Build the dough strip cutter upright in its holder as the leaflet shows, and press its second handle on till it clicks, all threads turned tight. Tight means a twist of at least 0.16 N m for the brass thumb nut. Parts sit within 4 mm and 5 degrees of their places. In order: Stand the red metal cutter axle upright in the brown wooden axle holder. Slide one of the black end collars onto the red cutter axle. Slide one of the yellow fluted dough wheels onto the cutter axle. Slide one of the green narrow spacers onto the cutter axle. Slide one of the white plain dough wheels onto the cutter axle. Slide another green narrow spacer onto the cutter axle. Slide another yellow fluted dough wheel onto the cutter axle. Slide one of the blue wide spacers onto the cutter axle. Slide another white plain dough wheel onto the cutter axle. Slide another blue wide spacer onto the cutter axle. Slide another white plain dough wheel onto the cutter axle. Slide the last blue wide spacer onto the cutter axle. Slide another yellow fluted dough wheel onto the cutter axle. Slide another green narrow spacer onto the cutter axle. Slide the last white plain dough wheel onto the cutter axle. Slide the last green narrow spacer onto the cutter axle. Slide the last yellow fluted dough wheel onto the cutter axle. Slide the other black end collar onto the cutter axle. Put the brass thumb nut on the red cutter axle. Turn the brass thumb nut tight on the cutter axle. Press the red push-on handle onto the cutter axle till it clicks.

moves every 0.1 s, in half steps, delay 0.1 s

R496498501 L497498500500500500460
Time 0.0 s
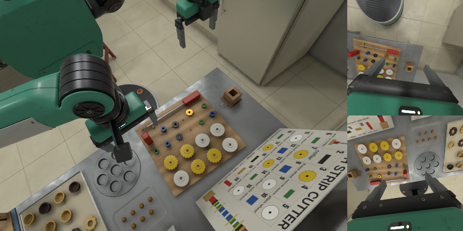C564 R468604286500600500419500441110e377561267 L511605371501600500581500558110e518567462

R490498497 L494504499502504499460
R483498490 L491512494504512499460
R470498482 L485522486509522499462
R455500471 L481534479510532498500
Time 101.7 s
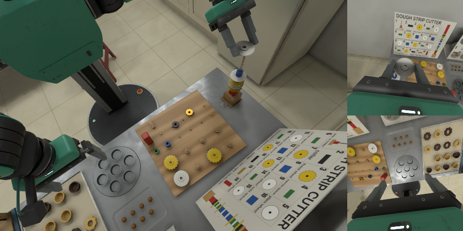C564 R437603265500600500419500441110e345564254 L543592343542566438417501444052e520586463

L512518521
L503514505
L498504501
hold
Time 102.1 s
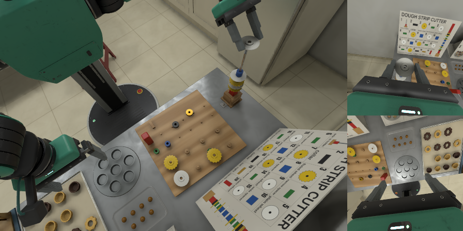C564 R437603265500600500419500441110e345564254 L546594348543566438417501444052e517587469

L496498501
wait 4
L497498500
hold
hold
hold
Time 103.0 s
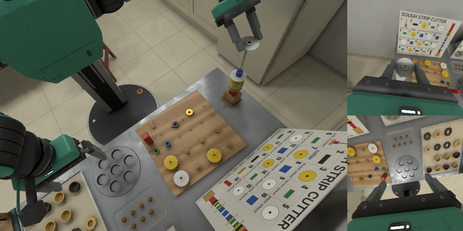C564 R437603265500600500419500441110e345564254 L546595347543566438417501444052e517587469

L496500501
L496504501
L496508501
L497508502
L497504502
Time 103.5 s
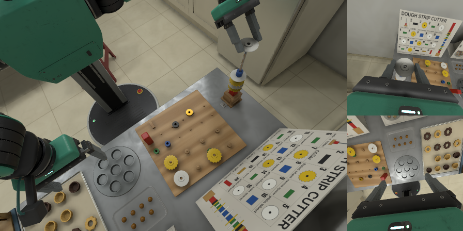C564 R437603265500600500419500441110e345564254 L546596347543566438417501444052e517587470

hold
hold
L497496500501500502500
hold
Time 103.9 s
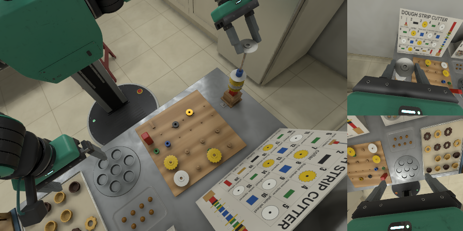C564 R437603265500600500419500441110e345564254 L546597348542566438417501444052e516587470

L497504500
L498522501
L498544501
L496568501
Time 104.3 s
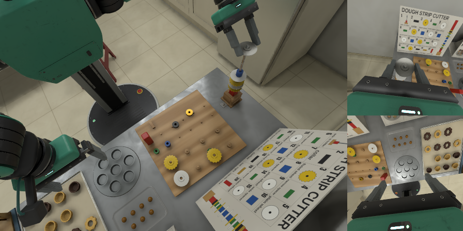C564 R437603265500600500419500441110e345564254 L546601347542567438417501444052e516588470

L496580501
L498578501
L497566502
L497544502
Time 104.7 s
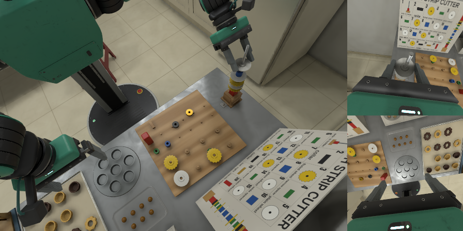C564 R437603265500600500419500441110e345564254 L546618347542567438417500444052e515589473

L496522501
L497510500
L497502500500500497511
L498498501
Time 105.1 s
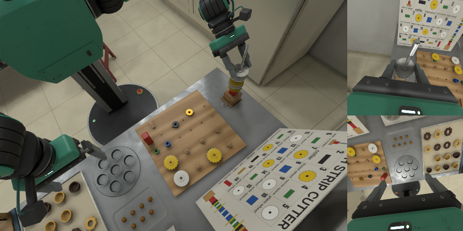C564 R437603265500600500419500441110e345564254 L546623347542567438417501444052e514590473

L498496501500500500500
hold
hold
hold
L488484514
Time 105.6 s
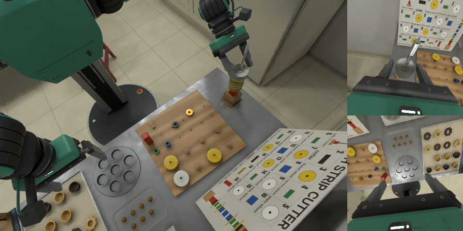C564 R437603265500600500419500441110e345564254 L546623347542566438417501444063e514590473

L474470526
L444466532500506500500
L415474525500512500468
L399502495500520500500
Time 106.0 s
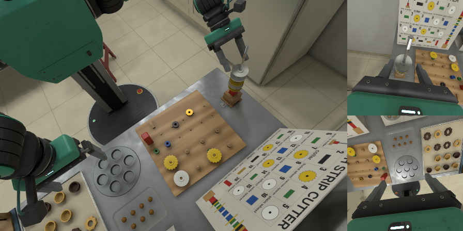C564 R437603265500600500419500441110e345564254 L540619352541566438416501446063e511589478

L395534459500524500500
L404554433501524502500
Re503500500 L413562422501524502500e547510418
L416564419500524500500
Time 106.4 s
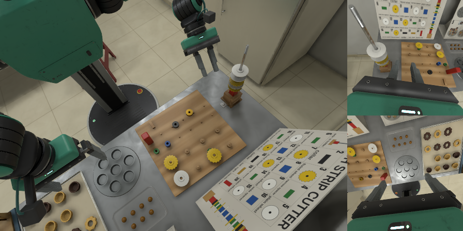C564 R437603265500600500419500441110e345564254 L518624345531566432408501460031e514590474

L416560419499524498500
L415564421500524500500
L416562419500524500500
L418562421500524500500
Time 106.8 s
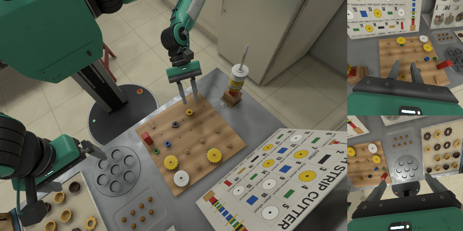C564 R437603265500600500419500441110e345564254 L501639326518567428403502477031e524594452

L418560421500524500500
L426556430498522501500e506538401
L439552441498518501500e502528416
L462540463500512500500e498522445
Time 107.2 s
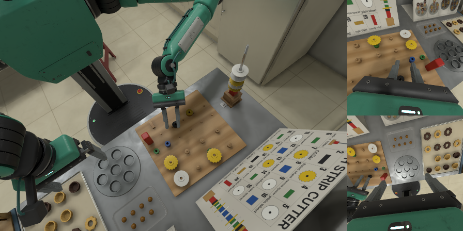C564 R437603265500600500419500441110e345563254 L484653309505567426400502495031e527603429

L482526481500508500500
L494514492
L498506497500502500500
L499502498
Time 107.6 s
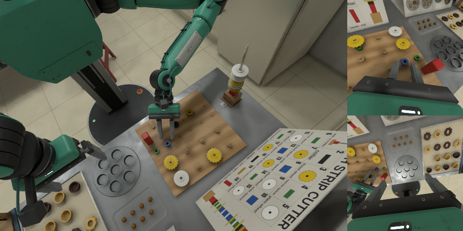C564 R437603265500600500419500441110e345563254 L479660303500567425400501502031e527607421

hold
hold
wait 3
L500498503
hold
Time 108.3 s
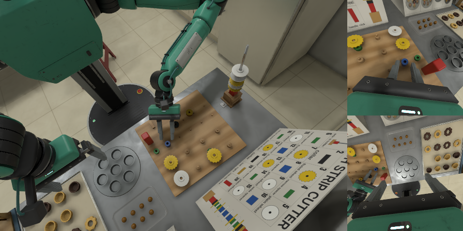C564 R437603265500600500419500441110e345563254 L479660303499567426400501502031e527607421

L500498503
hold
hold
L496508488
